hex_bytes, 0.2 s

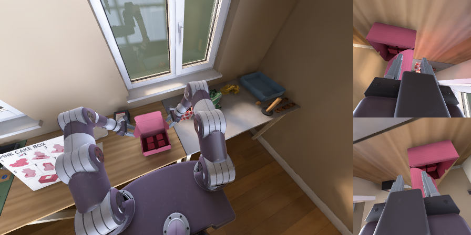R -61 758 495, -56 81 -18, 29 -1 -96, 50. L -310 756 420, 57 81 16, -29 2 96, 50. Base. Camera 1677, 0 81 59, 100 0 0

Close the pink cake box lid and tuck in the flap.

72C8418C78027377F48837317C68C7810717800881800800800
